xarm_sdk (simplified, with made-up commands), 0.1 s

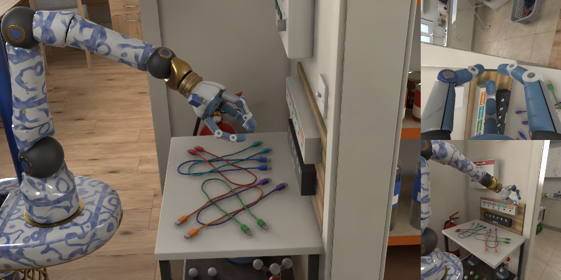R 586 -113 1187, 75 -42 -51, -40 33 -86, 27, tips 0 -21 147, 19 10 146, -19 10 146. Base. Camera 553 -1216 1763, -4 88 -48, 100 1 -6
arm.set_servo_cartesian([585.8, -113.4, 1187.1, -120.8, 4.9, -121.8])
arm.set_gripper_position(159)
arm.move_thumb(0.0, -21.3, 146.5)
arm.move_index(18.5, 10.5, 146.3)
arm.move_middle(-18.6, 10.5, 146.3)
base.move(0.0, 0.0, 0.0)

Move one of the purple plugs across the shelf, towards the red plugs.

arm.set_servo_cartesian([577.8, -125.7, 1136.4, -129.0, 1.1, -124.2])
arm.set_gripper_position(161)
arm.move_thumb(0.0, -21.5, 146.7)
arm.move_index(18.8, 10.6, 146.4)
arm.move_middle(-18.8, 10.5, 146.4)
base.move(-0.1, 0.0, 0.0)
